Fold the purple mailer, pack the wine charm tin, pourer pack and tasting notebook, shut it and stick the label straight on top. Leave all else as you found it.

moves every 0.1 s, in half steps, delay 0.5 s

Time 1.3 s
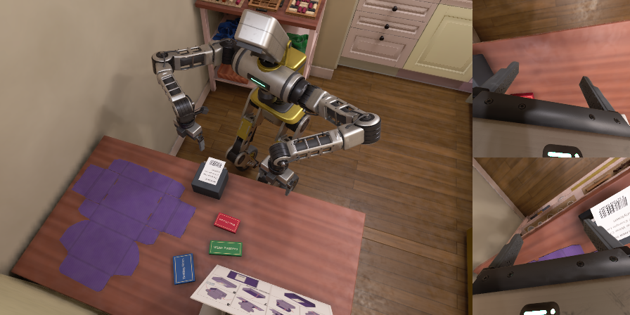C560 R447771429500600500576500436110e419725495 L530770379500600500577500436110e599707397

hold
B505500503
B517500511
B533501521
B547501528
R499502496 B554501532
B554501533
L502500500 B547502530
B535501523
B519501512
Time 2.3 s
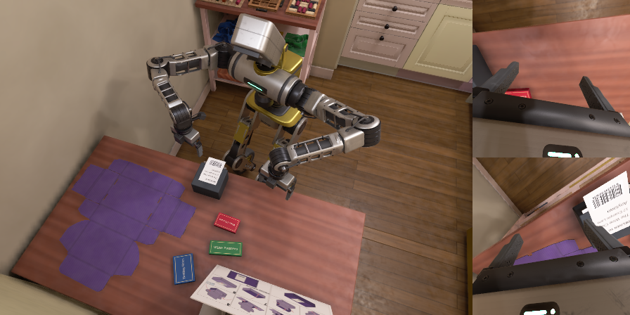C560 R445771418500600500579500439110e415725486 L530770371500600500579500439110e598707393

L499498504
hold
hold
hold
hold
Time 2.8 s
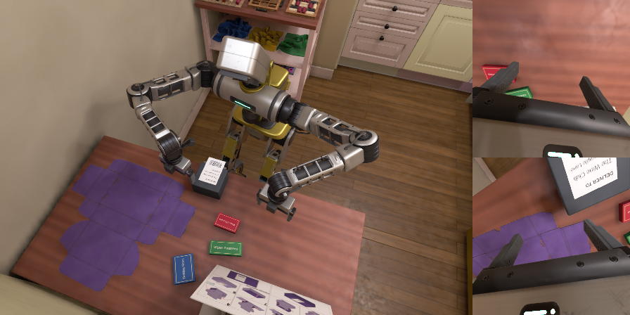C560 R439771389500600500585500448110e402725452 L528770351500600501585500448110e594707380

hold
hold
L500500498498500500500
L500498492496502501500
L499496485489506504500
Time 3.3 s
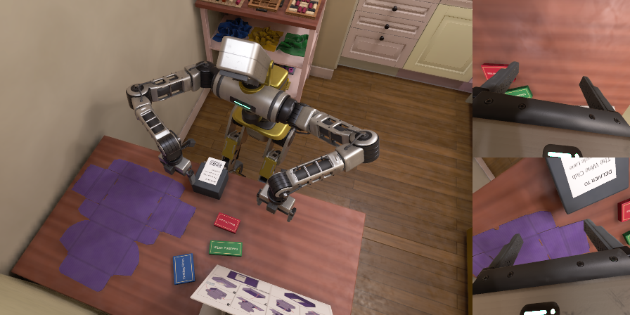C560 R439771389500600500585500448110e402725450 L528770352500600500585500448110e594707379

L501492478483510504500e510496510
L501488469476512505500e513494513
L498484461472516508500e515494516
L497478456468520507500e520494519
L496470454461524508500e522496521
L492460451455528509500e525498524
L490452453449532507500e527500526
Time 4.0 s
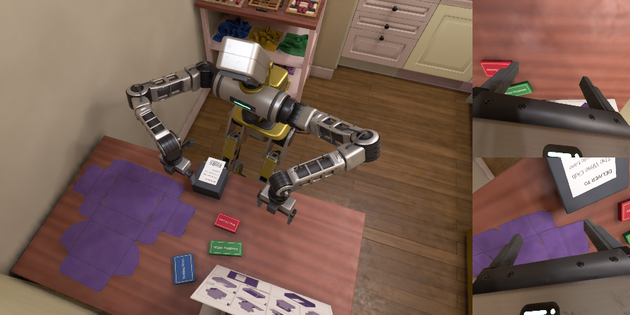C560 R439771389500600500585500448110e401725450 L528769348498600493583497444110e596706380

L485442456446536505500e529502527
L479432463444540504500e529506529
L475426472440544503500e530512529
L471422481436546500500e532514530
L471420494435548496500e533520528
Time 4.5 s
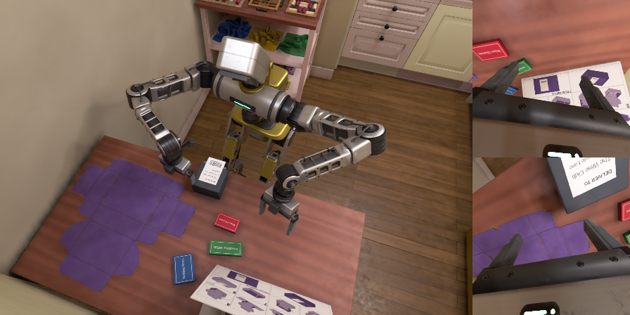C560 R439771389500600500585500448110e401725450 L527762337486592462571483432110e601705386

L471422504436548494500e534530524
L471430510436548492500e533540519
L474442515435548490500e530550515
L473454521435546488500
L472462527435544488500
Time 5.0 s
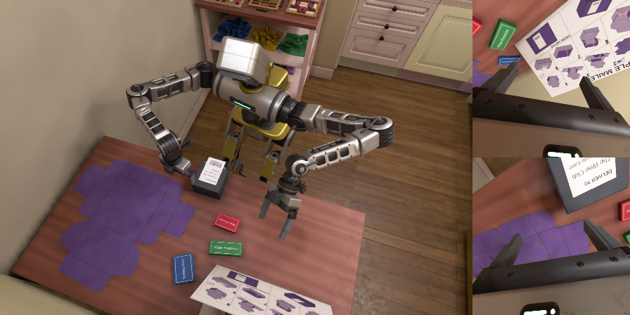C560 R439771389500600500585500448110e401725450 L522744328462560430544445429110e609707393

L466472534435542488500e512564492
L460482542433542487500e505566485
L452488553431542487500e498560479
L447492564429540487500e491552474
L445498574428540490500e486546472
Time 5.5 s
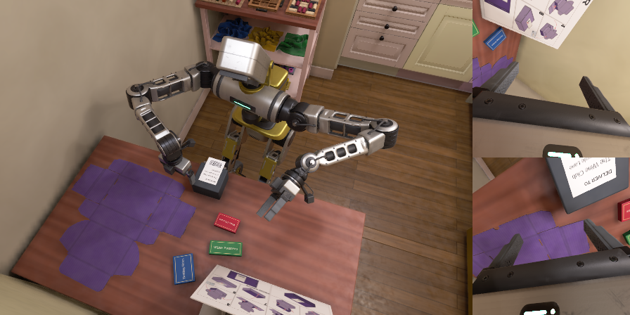C560 R439771389500600500585500448110e401725450 L514727331432521430511408462110e617718398

L445502584428542492500e480544469
Re502498500 L444510596426544492500e477536466
L450512598425542496500e473528463
L455516601427542496500e469518463
L462526598433540498500e471510465
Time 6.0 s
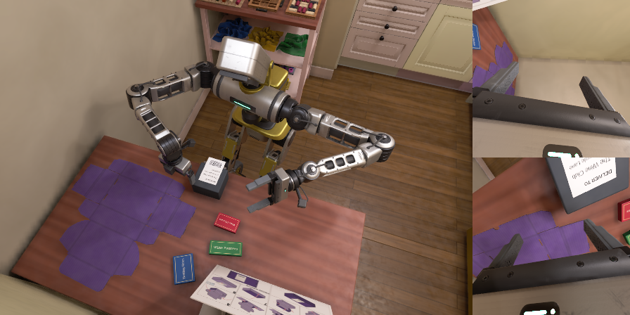C560 R439771389500600500585500448110e401725450 L502722344410493458496403524110e618734394

L471530594436538500500e472506469
L478534589440536501500e471502471
L484536581446534503500e473498474
L490536572452532504500e475494476
L497534561456530503500e476496480
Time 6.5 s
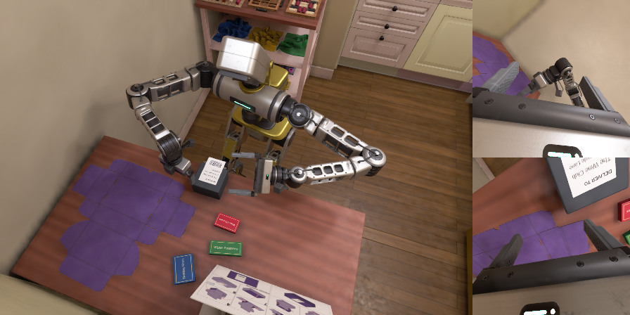C560 R439771389500600500585500448110e401725450 L488724369401485504513439579110e612742385

L501532551463526502500e479494483
L502530539469522501500e481494486
L501524531477518501500e487492487
L504516521484512500500
L503510515490508500500
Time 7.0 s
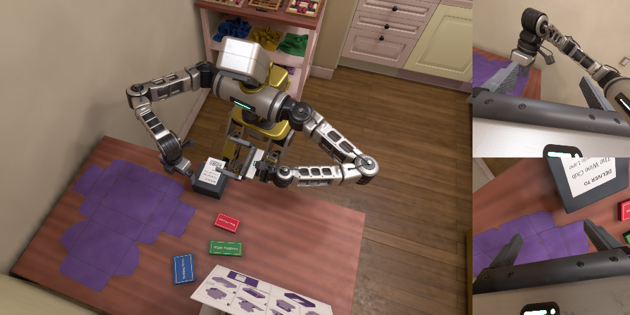C560 R439771389500600500585500448110e401725450 L483733392409495542542487590110e604743378

hold
hold
L500500498500500500500
hold
R500500500500500500460 L500500500500500500460
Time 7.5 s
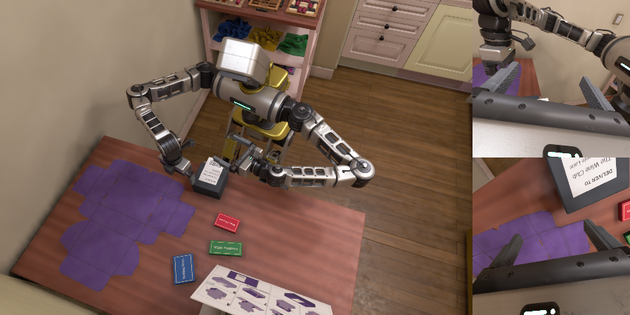C560 R439771389500600500585500447110e402726450 L483740402419507558558511581110e600741375

R472506496495504503460 L483514484484504499460
R428514492490510508460 L458534458462510494460
R396520488485512511460 L437548441449516491460
R388522486483514513460 L434552436445516490460
R392520487482514515469 L436550437442516491470e414472465
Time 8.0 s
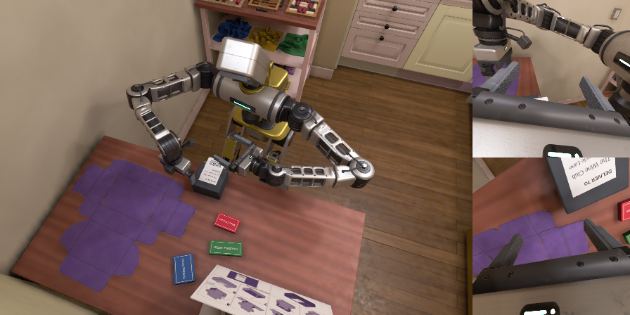C560 R439771389500600500585500448110e402725450 L484740403420508559560513579106e600741374

R392520489484514515500 L438550437442516491500e412466472
R392520489485514513500 L436552437443516490500e408464480
R392522489483514513500 L436552435445516490500
R392520487482514515500 L438548435444516492500
R392520487482514515500 L438548437442516491500
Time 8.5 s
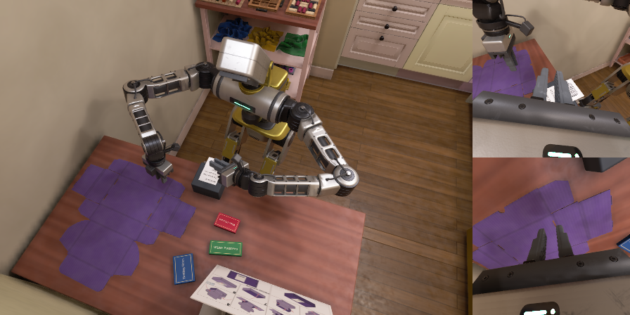C560 R417775387491599489580500439005e396728458 L471751390428536559570536562000e584738366

R392520487485514513500 L436550437442514491500
R392520489485514513500e495508513 L436552437444514492500
R392520487482514515500 L438552437444516492500
R392520487482514515500 L438550437442516491500
R392522487483514513500 L436550439442516491500
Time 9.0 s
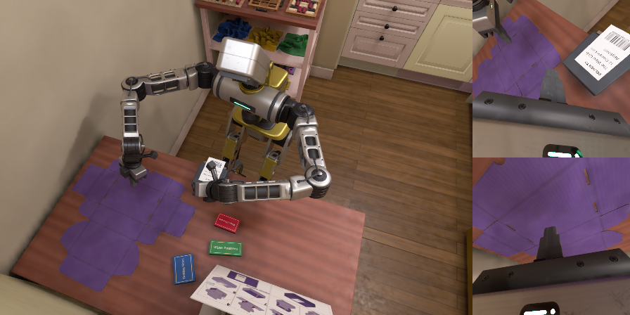C560 R388781383476594476571500430000e392732467 L454764373441569542581554525000e560730361

R395520485483514513500 L436550439442516491500e416500529
R395520485483514513500 L436552437444516492500e415506535
R395520485482514515500 L436552437444516492500
R406518488485512513500 L445548445450514493500
R431512489488510510500 L458536460462510496500
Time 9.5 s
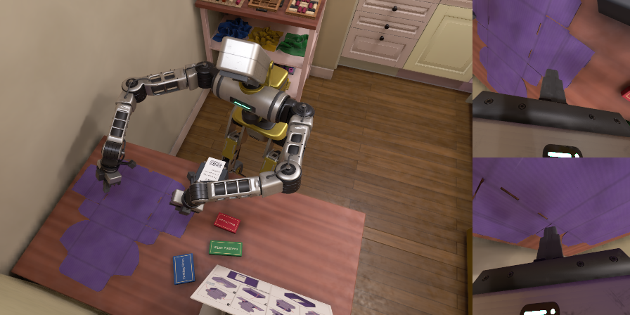C560 R358787380462586467561497421000e390736469 L437778356452587508586549484000e536727364

R460506493 L475522474476506499500
R485502495
hold
hold
hold
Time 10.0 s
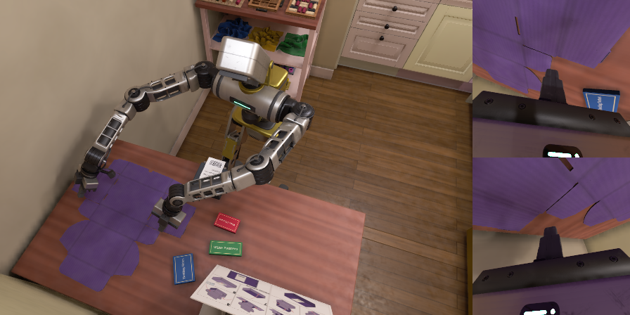C560 R331792377448576461552492415000e393742463 L421791340458586471584526453000e514730373

hold
R500522498 L498524500
R500544498 L498544498
R502548500 L502548502
R503532507 L505532507
R507516516 L507516516
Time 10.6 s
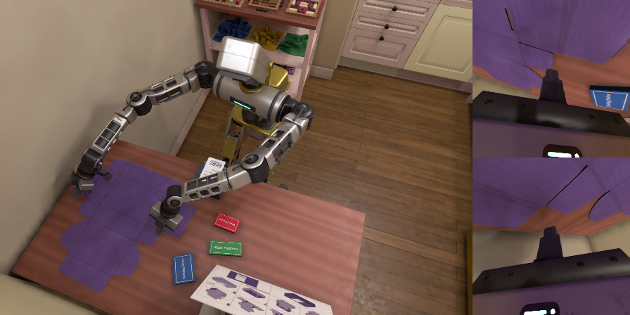C560 R328792376446575460551491414000e395744459 L418792338457584466583522449000e510733376

R511514525 L509514524
R510514537 L508516530503502497500
R511516545505502495500 L503516531
R511516562508504492500 L498516536507502495500
R512516576510504490500 L494516544508504493500
